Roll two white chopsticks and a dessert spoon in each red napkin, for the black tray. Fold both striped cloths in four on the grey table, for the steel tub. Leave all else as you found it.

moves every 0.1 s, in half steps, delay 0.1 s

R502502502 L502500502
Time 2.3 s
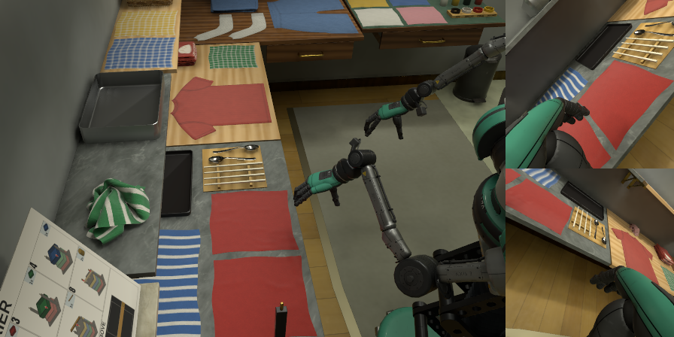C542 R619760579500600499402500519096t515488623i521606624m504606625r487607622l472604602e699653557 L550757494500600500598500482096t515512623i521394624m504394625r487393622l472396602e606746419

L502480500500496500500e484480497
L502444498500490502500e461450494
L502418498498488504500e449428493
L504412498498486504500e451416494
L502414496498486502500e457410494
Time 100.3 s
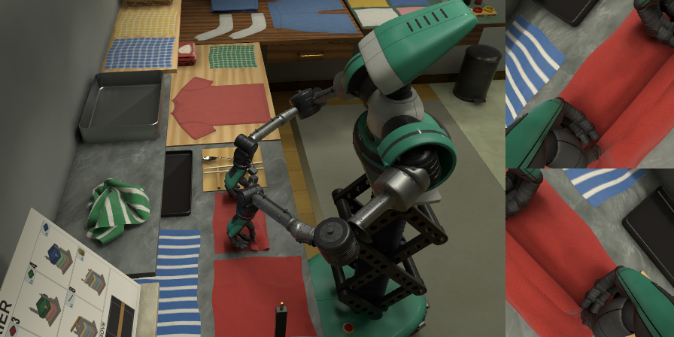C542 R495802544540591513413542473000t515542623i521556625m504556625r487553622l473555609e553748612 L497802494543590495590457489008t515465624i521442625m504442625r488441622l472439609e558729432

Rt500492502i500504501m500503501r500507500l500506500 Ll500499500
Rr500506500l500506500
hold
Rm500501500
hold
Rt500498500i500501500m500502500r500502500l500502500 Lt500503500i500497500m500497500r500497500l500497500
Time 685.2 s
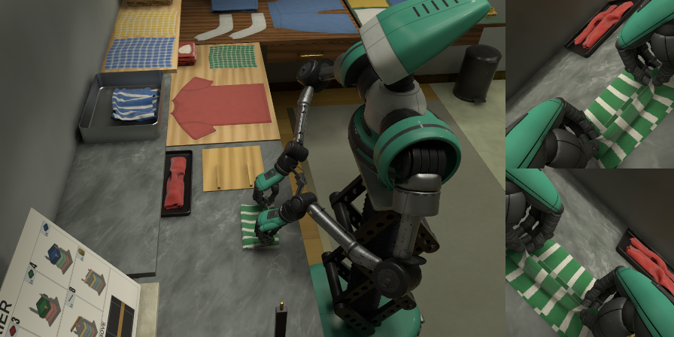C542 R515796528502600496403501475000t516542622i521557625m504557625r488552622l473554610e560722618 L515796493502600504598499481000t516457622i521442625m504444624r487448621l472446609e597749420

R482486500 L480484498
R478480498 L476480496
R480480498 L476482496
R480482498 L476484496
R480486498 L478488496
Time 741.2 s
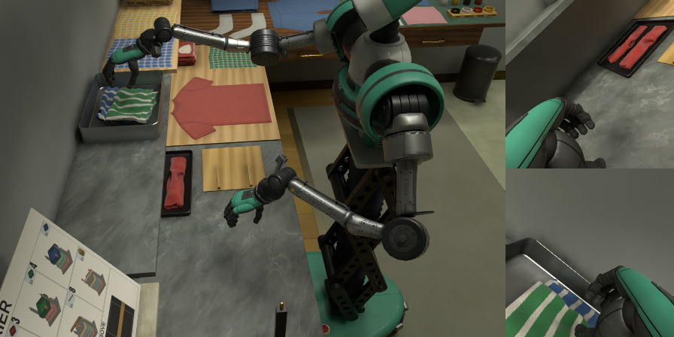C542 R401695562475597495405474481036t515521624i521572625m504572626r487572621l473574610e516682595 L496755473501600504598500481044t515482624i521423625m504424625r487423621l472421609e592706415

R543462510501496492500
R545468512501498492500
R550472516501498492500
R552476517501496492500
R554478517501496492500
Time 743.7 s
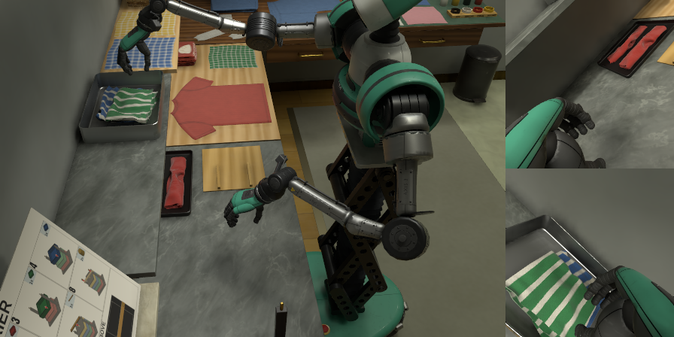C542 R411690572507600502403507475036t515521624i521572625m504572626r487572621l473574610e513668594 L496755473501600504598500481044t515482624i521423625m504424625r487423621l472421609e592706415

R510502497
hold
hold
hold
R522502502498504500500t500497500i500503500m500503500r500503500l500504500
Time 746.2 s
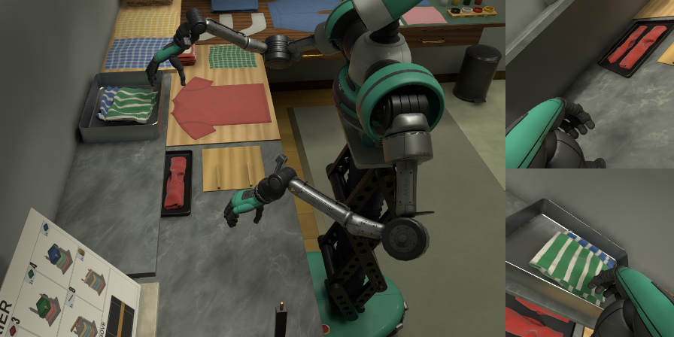C542 R434702571500600495400500501084t515497624i521597626m504596626r487597622l473597606e527694611 L496755473501600504598500481044t515482624i521423625m504424625r487423621l472421609e592707415

R508528501r500502500
R508528501
R506526499
R506518499
hold
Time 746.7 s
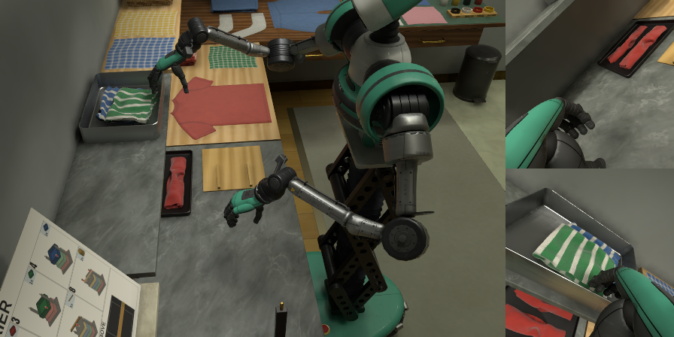C542 R434709571500600495400500502090t515494624i521599626m504599626r487600622l473598606e529697612 L496755473501600504598500481044t515482624i521423625m504424625r487423621l472421609e592707415

hold
hold
hold
R504500502
hold
R506500501
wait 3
R502500502500500498500
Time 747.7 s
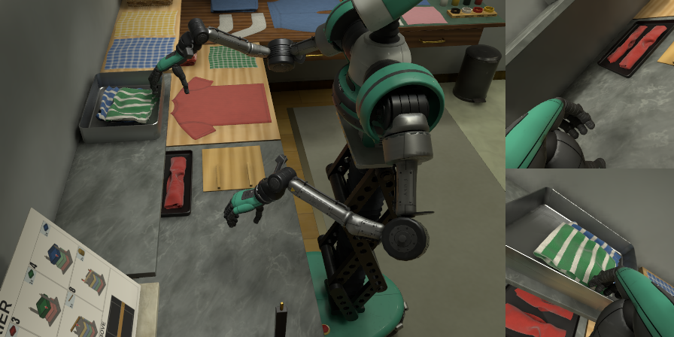C542 R435709571500600495400500502090t515494624i521599626m504599626r487600622l473598606e530698612 L496755473501600504598500481044t515482624i521423625m504424625r487423621l472421609e592707415

R500500502499498492500
R500500502499496488500i500499500r500499500
R500498502499496486500
R500498500501498486500t500501500m500499500
R500498502501498486500
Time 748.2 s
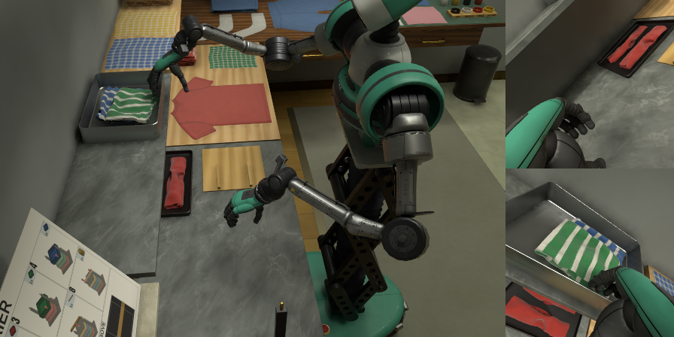C542 R434709571509599495400509499089t515494624i521598626m504599626r487599622l473598606e527695610 L496755473501600504598500481044t515482624i521423625m504424625r487423621l472421609e592707415

R502500502499498486500
R504506500499498488500
R504510502501498488500
R502510502501496490500
R502508500499498492500
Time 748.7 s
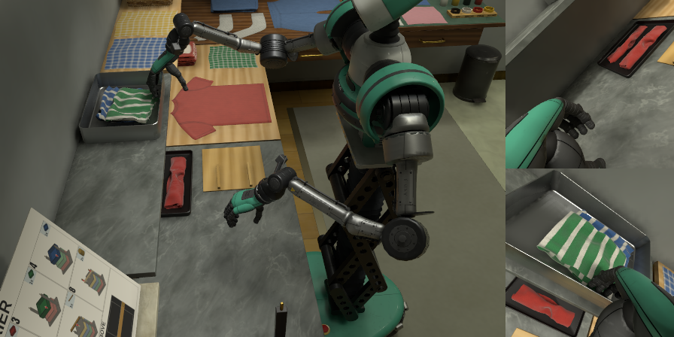C542 R434710572523597496403522497088t515495624i521598626m504598626r487599622l473598606e523691606 L496755473501600504598500481044t515482624i521423625m504424625r487423621l472421609e592707415

R504506500
hold
hold
hold
R504502502500500500500
R504504502500500498500
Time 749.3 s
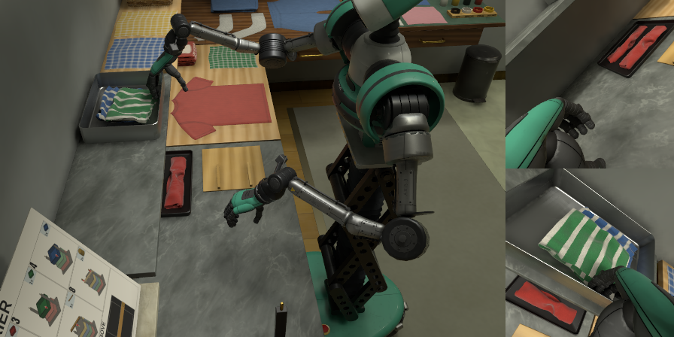C542 R434711572524597496403524497088t515495624i521598626m504598626r487599622l473598606e522690605 L496755473501600504598500481044t515482624i521423625m504424625r487423621l472421609e592707415

R504504500500500496500
R504504500499500494500
R504504500
R504504500
hold
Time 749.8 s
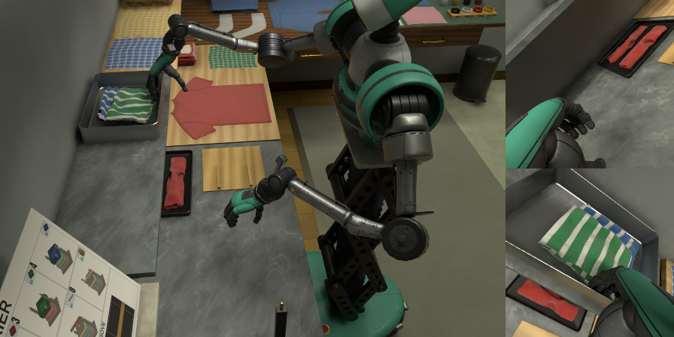C542 R434711572528596496404527497088t515495624i521598626m504598626r487599622l473598606e521689604 L496755473501600504598500481044t515482624i521423625m504424625r487423621l472421609e592707415

R506504499
R506504499
hold
R504504502
hold
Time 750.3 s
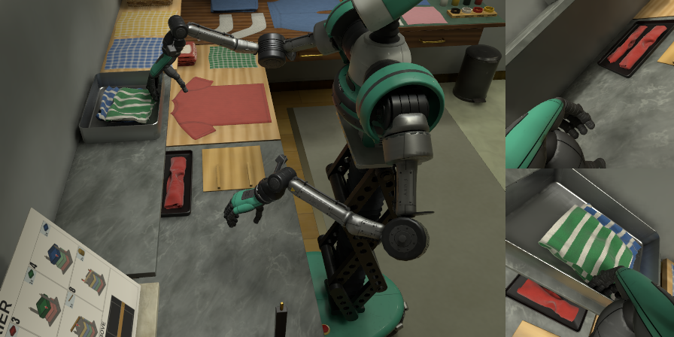C542 R434712572528596496404527497088t515495624i521598626m504598626r487599622l473598606e521689604 L496755473501600504598500481044t515482624i521423625m504424625r487423621l472421609e592707415

hold
R506502499
R506504499
hold
R504504502
hold
R506502501m501501499 L504500502
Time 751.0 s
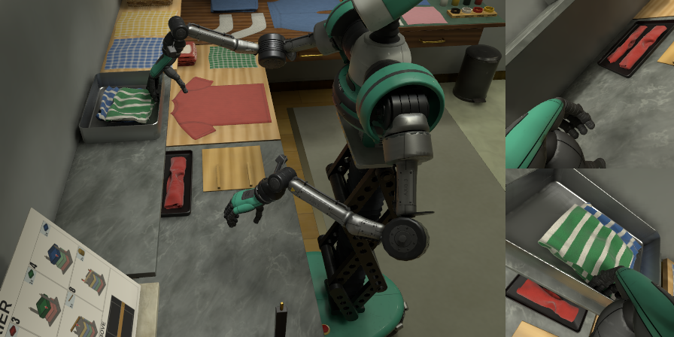C542 R434713572527596496404527497087t515495624i521598626m504597626r487599622l473598606e522690604 L496755473501600504598500481044t515482624i521423625m504424625r487423621l472421609e592707415

hold
hold
R504500500m500501500
L504502498
hold
hold
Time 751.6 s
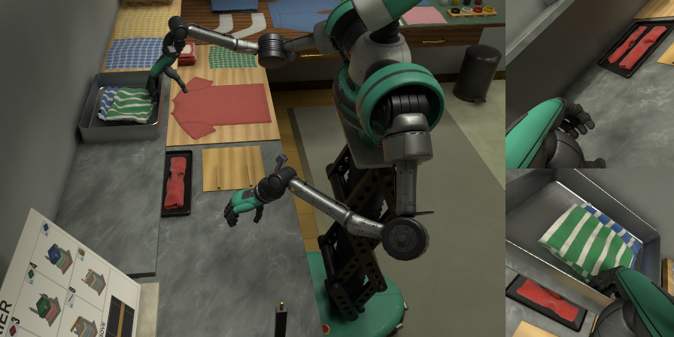C542 R434713572528596496404527497088t515495624i521598626m504599625r487599622l473598606e522690604 L496755473501600504598500481044t515482624i521423625m504424625r487423621l472421609e592707415

hold
R506502501
R506504501
Rm500500501
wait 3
Rm499500500
R505504506
R505504508m499500500
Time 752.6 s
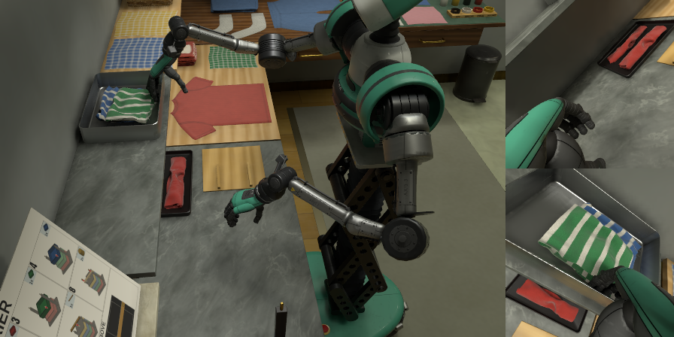C542 R434713572527596496404527496088t515495624i521598626m504598625r487599622l473598606e522690604 L496755473501600504598500481044t515482624i521423625m504424625r487423621l472421609e592707415

R505504510
R503504512
R503504512
R505504510
R505504510m500501500
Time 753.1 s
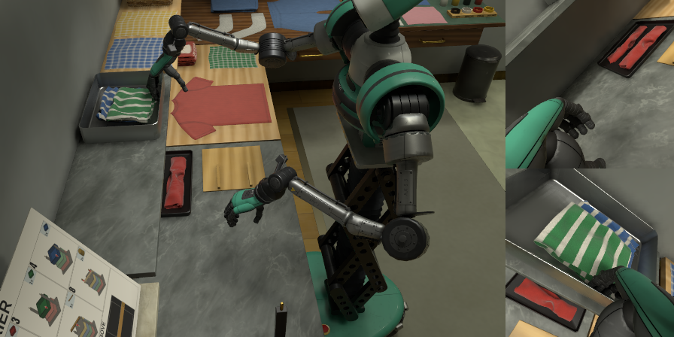C542 R433713574527596496404527496087t515495624i521598626m504598625r487599622l473598606e522690605 L496755473501600504598500481044t515482624i521423625m504424625r487423621l472421609e592707415

R505504512
R503504512
R503504510
Rm500502500
hold
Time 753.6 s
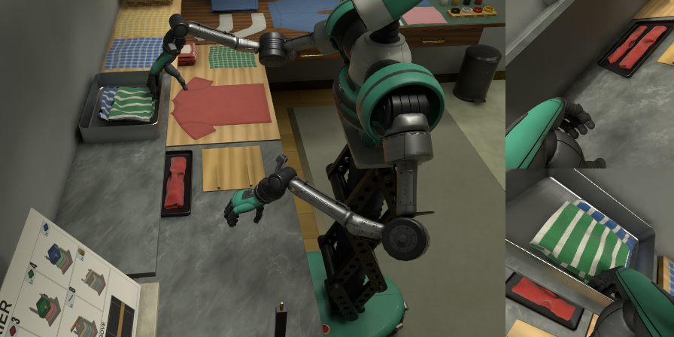C542 R433713576527596496404527497087t515495624i521598626m504597625r487599622l473598606e522690606 L496755473501600504598500481044t515482624i521423625m504424625r487423621l472421609e592707415

R506504501
hold
R506504501500500498500m499502500
R504502500501502494500
R504502500501504492500m499502501
R504502500501506490500 L502502500
R506502499501506490500
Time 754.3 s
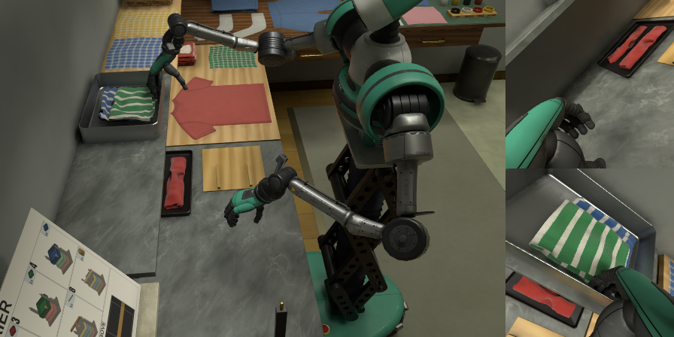C542 R433712576530595496404530498088t515495624i521598626m504598625r487599622l473598606e521688605 L496755473501600504598500481044t515482624i521423625m504424625r487423621l472421609e592707415

R506504499503506490500
R506504499503506490500
R506502499501506488500
R506504501501504490500
R506504503501502494500
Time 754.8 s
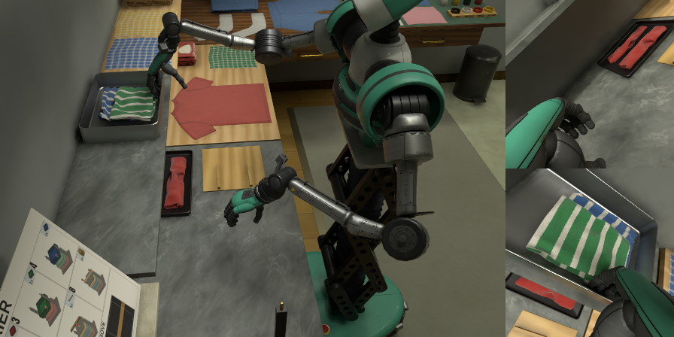C542 R433711576538593496408538504088t515495624i521598626m504599626r487599622l473598606e518684601 L496755473501600504598500481044t515482624i521423625m504424625r487423621l472421609e592707415

R507504507500502496500
R507504509m500501500
R507504509
R505504510
R505504508
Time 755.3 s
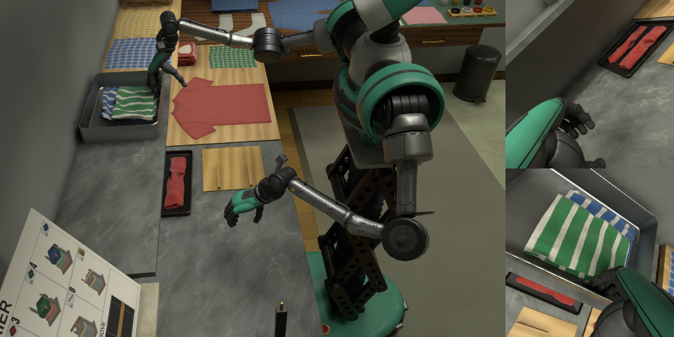C542 R433711577539592496408539505088t515495624i521598626m504598626r487599622l473598606e518683601 L496755473501600504598500481044t515482624i521423625m504424625r487423621l472421609e592707415

hold
hold
R508502501
R506494501500500500500m499502500
R506484501
R504476500500500502500
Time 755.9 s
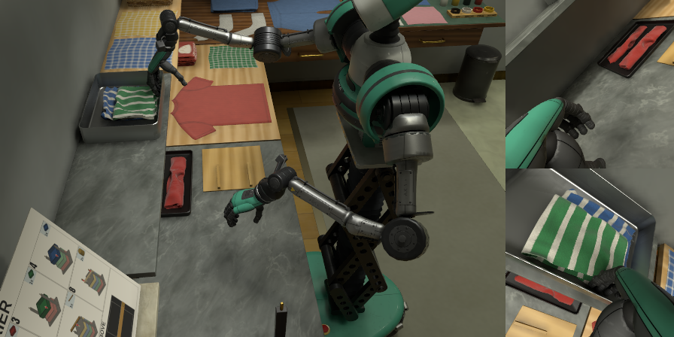C542 R433710579539592497408539505088t515495624i521598626m504599626r487599622l473598606e518683602 L496755473501600504598500481044t515482624i521423625m504424625r487423621l472421609e592707415

R506474497498500504500m500499500
R506472497499498506500m501499500
R504468500499494508500
R504468502501494508500
R504468502501494508500
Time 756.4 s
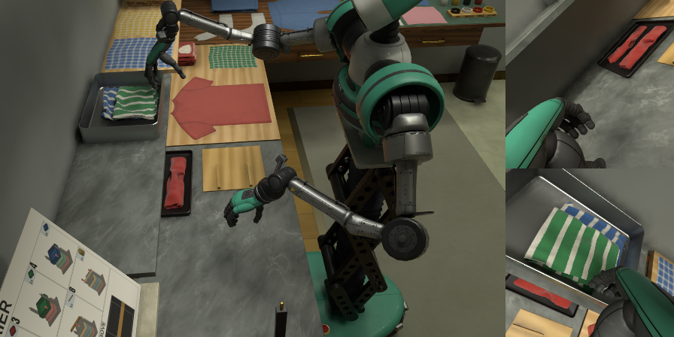C542 R432702578534594498406534502088t515495624i521598626m504599625r487599622l473598606e517680602 L496755473501600504598500481044t515482624i521423625m504424625r487423621l472421609e592707415

R504470502499494508500
R504470500499494508500
R496474496501492508500
R487478493501488508500
R485482491499488508500
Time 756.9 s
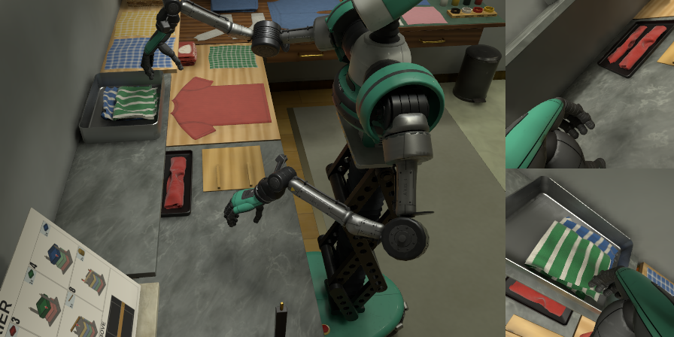C542 R430694578527596500404527495088t515495624i521598626m504599625r487599622l473598606e516677602 L496755473501600504598500481044t515482624i521423625m504424625r487423621l472421609e592707415

R485482491499488508500
R483482493499488510500
R483482493501488510500
R485480491501488508500
R487482493499490508500
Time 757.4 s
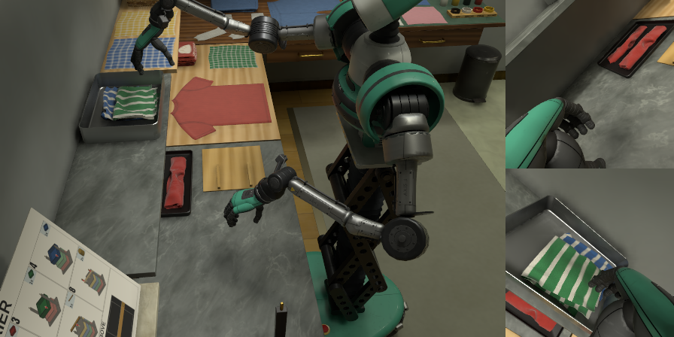C542 R424690576521598503403521485088t515495624i521598626m504599625r487599622l473598606e515673600 L496755473501600504598500481044t515482624i521423625m504424625r487423621l472421609e592707415

R495490494499494506500
hold
hold
hold
R508502501 L497476510500504504500t500502500i500499500m500499500r500498500l500499500
R510502501 L490450521501506506500t500503500i500498500m500498500l500498500
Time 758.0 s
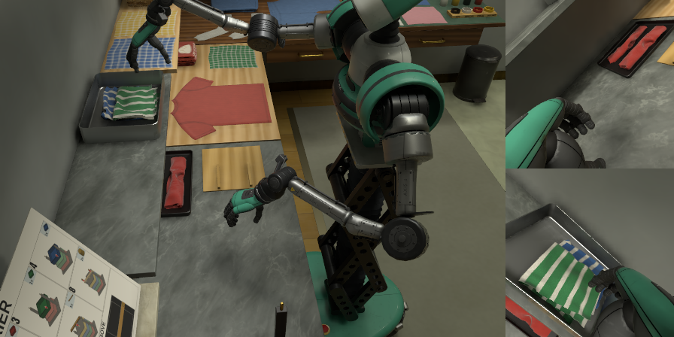C542 R422688575518598503403518481088t515495624i521598626m504599625r487599622l473598606e514671599 L496755473501600504598500481044t515482624i521423625m504424625r487423621l472421609e592707415

R512502503500502500500 L488438527501506506500m500497500r500497500
R514504503 L488438527503506506500i500498500l501498500
R514504503500502500500 L486438525503506508500t501502500i500498500m500498500r500498500l501498500
R512504501500504498500 L486438525501508508500t501502500i500498500m500498500r500498500l500498500
R512502501 L488438527501508508500t500503500i500497500m500498500r500497500l500497500
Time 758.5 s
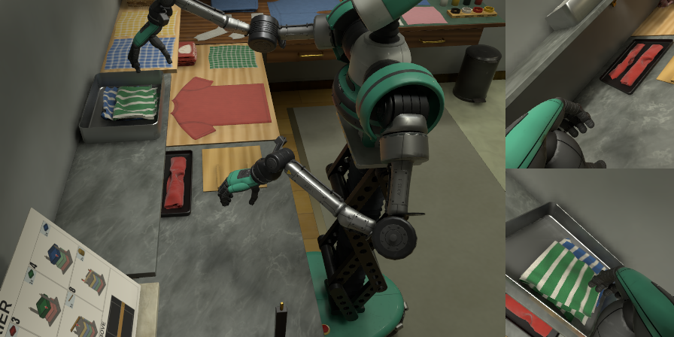C542 R423688576518598504403518482088t515495624i521598626m504599625r487599622l473598606e515672600 L492739480495600506597506475049t515485624i521421625m504421625r487420621l473418609e586707416

R512502501 L486440527501506508500m500498500r500498500l500498500
R512504503500502500500 L479444530501506506500t500503500i500497500m500497500r500497500l500497500
R512506503500504498500 L473448535502506504500m500498500l500499500
R512508503 L469450539502506502500t500503500i500497500m500497500r500497500l500498500
R512508503500502498500 L469452539500506502500
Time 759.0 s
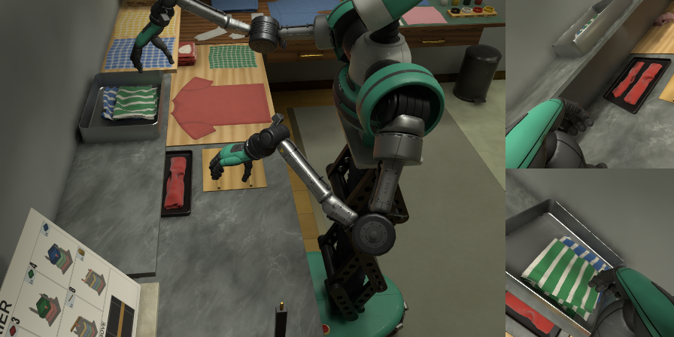C542 R425688576519598503403520485088t515495624i521598626m504599625r487599622l473598606e515673600 L486723488490599507594512469056t515489624i521417625m504417625r487417621l472414609e574709421

R512506503500502496500 L469450539500504504500t500503500i500497500m500497500r500497500l500498500
R512506501500504496500 L469450539502504504500r500498500l500498500
R512506501 L469450537502506504500t500504500i500497500m500497500r500497500
R512506501500502498500 L469450537500506504500t500502500l500498500
R512506501500504498500 L469450537500506504500t500503500i500497500m500497500r500497500l500497499
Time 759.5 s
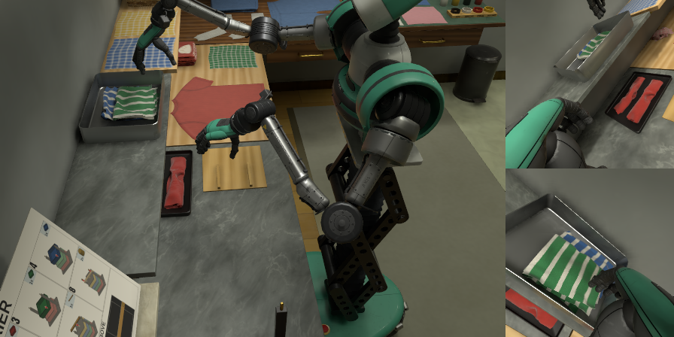C542 R426690577522598503403522488088t515495624i521598626m504599625r487599622l473598606e515674601 L477710499489599509592514465064t515492624i521414625m504414625r487413621l472411609e557708430

R512506501500504496500 L467452539t500502500
R514508503500504496500 L460466544500504502500t500504500i499497500m500497500r500497500l500496499
R514508503498504496500 L450478549500506500500t500503500
R512510503498504496500 L446486549t500503500i500497500m500497500r500497500l500497499
R512510503500504496500 L446486551498504500500t500502500
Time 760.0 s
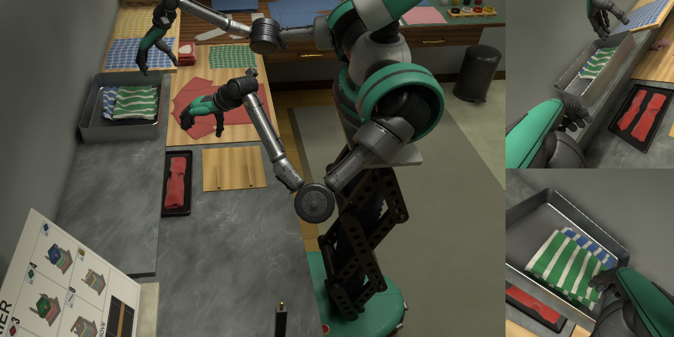C542 R428692577525597502404525491088t515495624i521598626m504599625r487599622l473598606e516676601 L464699511488599509590514460072t515497624i521409625m504410625r487409621l472408608e540701445

R514512501500506496500 L446486551498504500500t500503500i500497500m500497500r500497500l500497499
R514510503 L446486549500504500500l500498499
R514510503498504496500 L446486549500504500500t500503500i500497500m500497500r500497500l500498499e456446544
R514510503500506496500 L446486549498504502500t500503500l500498499e456436544
R512510501500506496500 L444486547498504502500t500503500i500497500m500497500r500497500l500496498
